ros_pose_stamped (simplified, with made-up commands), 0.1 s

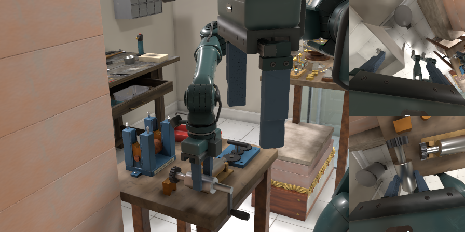R 426 -88 70, 0 0 -100, -64 -77 0, 39. L 455 382 414, 0 0 -100, 0 -100 0, 110. Base. Camera 577 769 561, -10 -93 -35, -99 12 -4
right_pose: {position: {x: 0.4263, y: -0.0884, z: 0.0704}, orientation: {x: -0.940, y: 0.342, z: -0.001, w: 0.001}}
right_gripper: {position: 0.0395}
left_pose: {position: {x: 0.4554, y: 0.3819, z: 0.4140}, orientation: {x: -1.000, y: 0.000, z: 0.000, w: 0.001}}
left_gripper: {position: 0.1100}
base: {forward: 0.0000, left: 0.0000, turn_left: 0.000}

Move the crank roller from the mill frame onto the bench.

right_pose: {position: {x: 0.4242, y: -0.0845, z: 0.0364}, orientation: {x: -0.941, y: 0.339, z: -0.001, w: 0.001}}
right_gripper: {position: 0.0000}
left_pose: {position: {x: 0.4547, y: 0.3820, z: 0.4142}, orientation: {x: -1.000, y: 0.000, z: 0.000, w: 0.000}}
